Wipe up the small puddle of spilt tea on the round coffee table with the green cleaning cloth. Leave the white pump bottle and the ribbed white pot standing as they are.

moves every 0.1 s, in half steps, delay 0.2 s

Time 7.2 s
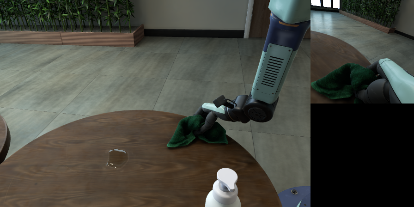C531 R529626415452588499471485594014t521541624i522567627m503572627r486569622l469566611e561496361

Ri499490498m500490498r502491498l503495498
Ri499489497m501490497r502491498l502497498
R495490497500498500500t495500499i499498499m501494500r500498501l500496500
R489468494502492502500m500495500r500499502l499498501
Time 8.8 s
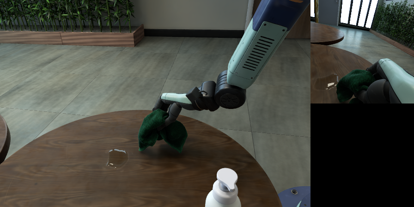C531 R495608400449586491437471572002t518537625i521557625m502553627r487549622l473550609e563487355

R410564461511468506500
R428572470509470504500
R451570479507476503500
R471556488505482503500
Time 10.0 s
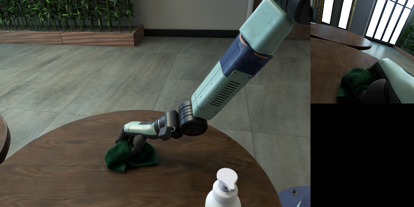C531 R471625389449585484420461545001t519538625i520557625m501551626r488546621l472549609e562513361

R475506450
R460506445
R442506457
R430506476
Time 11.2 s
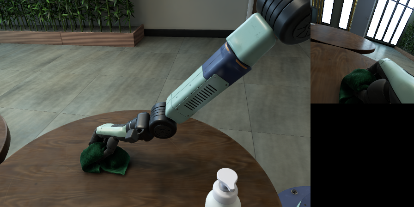C531 R451626389449585484420461545001t519538625i520557625m501551626r488545621l473549609e562524371

R547508570
R562508553
R572510524i500482493
R577510497
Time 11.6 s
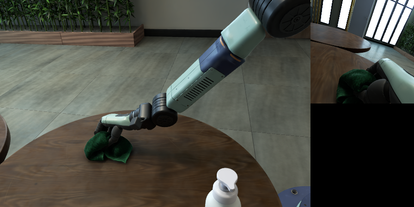C531 R453626402449584484420460545001t519538625i520557625m501551626r488546621l473549609e560522379

R573510469r501495497
R565508448
R547508431
R529508423r501496498
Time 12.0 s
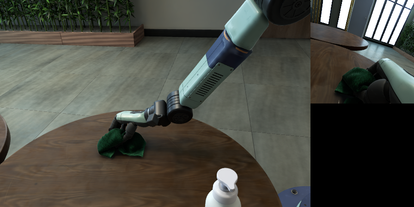C531 R464626404449584484420460545001t519538625i520557626m501551627r487549623l473549609e559515376

R508510419
R491510418
R471508426
R451508441
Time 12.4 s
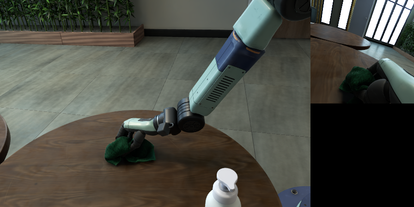C531 R470626393449584484420460545001t519538625i520557626m501551626r488547621l473549609e560512368

R438508468
R432508498
R439508529
R450506555r500501501
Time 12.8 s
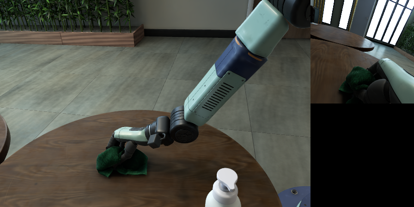C531 R463626383449585484420460545001t519538625i520557626m501551626r488544619l473549609e561515364

R472506571
R492506581
R520508576
R543508561
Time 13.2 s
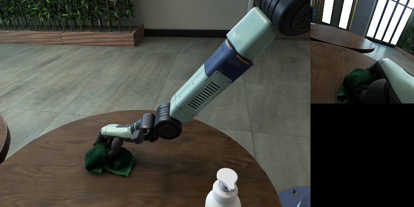C531 R454626389449585484420461545001t520538625i520557626m501551626r489543619l473549609e561520372

R558508525
R564508491
R549508461
R531510451
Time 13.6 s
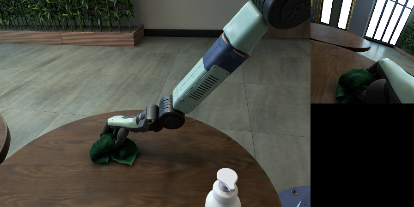C531 R458626399449584484420460545001t520538625i520557626m501551626r488545620l473549609e560517377

R516510458
hold
hold
hold
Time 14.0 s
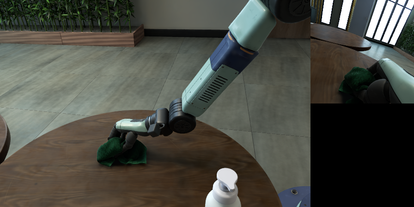C531 R464626393449584484420460545001t519538625i520557626m501551626r488547621l473549609e560514372

hold
hold
R510482500498504498500
R523460503495510497500
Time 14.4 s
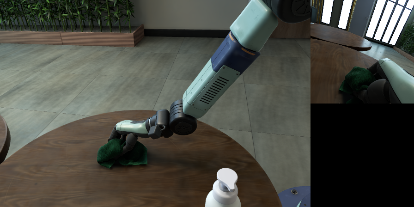C531 R464626392449584484420460545001t519538625i520557626m501551626r488547621l473549609e560514371

R545436511495516497500
R565422519495520497500
R587424525497522496500
R600434531497522496500
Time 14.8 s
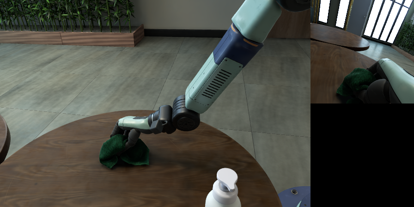C531 R468621393449585485422462549001t519538625i520557626m501551626r488545620l473549609e559507369

R611450534497522495500e511418475
R617462535497522495500
R622478536497522496500
R624490538497522496500
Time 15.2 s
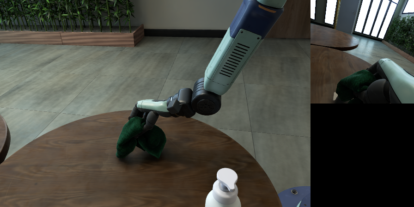C531 R483610397449585490428464559001t519538625i520557626m501551627r488545620l473549609e560490365

R624506536497522496500
R620520537497522495500
R615538536497522495500
R607554533497522496500e494544501
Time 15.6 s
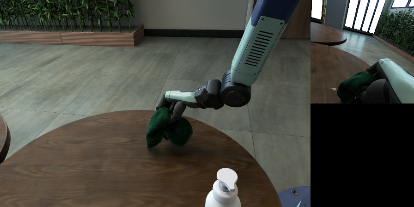C531 R503607404450586495435466568001t519538625i520557626m501551627r488545620l473549609e562483363

R587566525497522496500e494560499
R567570519497518496500
R541560512498514498500
R526546507500510498500
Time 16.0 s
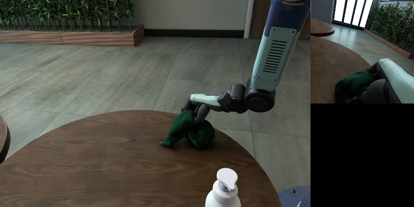C531 R521615409451587500443469576001t518538625i520557626m501551627r488545620l473549609e561489363

R511526504500506498500m504488494
R504512501
hold
hold
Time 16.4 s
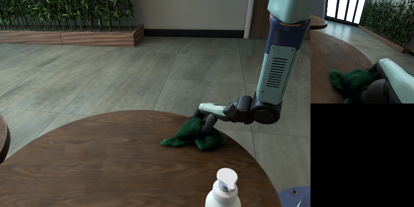C531 R527623411452588502448470580001t518538625i521557626m502552627r488545620l473549609e560497364

hold
Rt495505497i500506500m500506500r500506500l499505500
Rt492483501r501506500l498507501
Rt491478502i499513503m500506500r501506500l497511503
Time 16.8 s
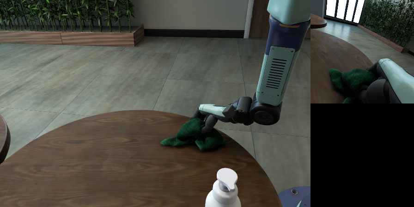C531 R527624411453588502448470580001t519538625i521557626m505552627r488545620l473549609e560497364

Rt493476501i500513502m500506499r501513505l497511502
Rt495479499i500513502m500506500r500513504l498512501
Rt497484498i500514500m500506499r500513504l499512501
Rt498490498i500514500m500506499r500513503l499512500
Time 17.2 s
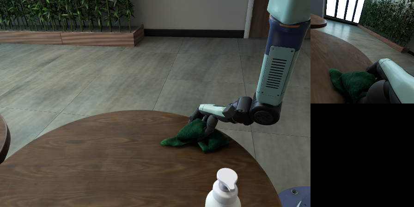C531 R527624411453588502448471580032t511518626i520570628m504560627r489555622l470561611e560497364

Rt499496499i500514499m500506499r500513502l500512499
Ri501513498m500508499r500514501l501512498
Ri501513498m500508500r499514501l501512498
Ri501513497m500509501r499514500l503510498
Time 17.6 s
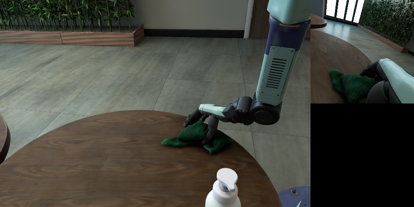C531 R527624411453588502448471580059t508504624i520588628m504568626r489573627l468576612e560497364

Ri501513496m500510501r499512499l504508497
Rm500509500r500509498l503508497
Ri500507497m500509499r500509498l501506497
R502482500t508485499i499496501m500519499r499511495l499509496
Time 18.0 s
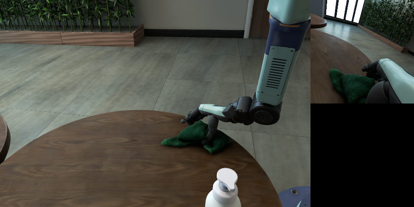C531 R527624411453588502448471581072t508504624i522604625m504579626r488590627l471591609e560497364

R506448499t510479497i499499500m500521499r499509496l500507497
R512410500t508484497r500508497l500507497
R522384500t501495499r500504499l499506497
R530380498t498501501l499504498
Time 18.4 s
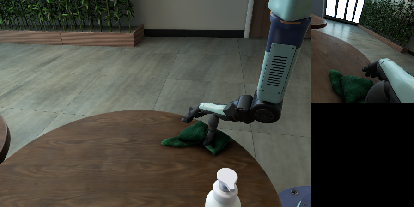C531 R527621411453588502449471581094t515491623i521601626m504600626r487603623l473598606e560494364

R536392499
R530420498t499502501e522426489
R520454500
hold
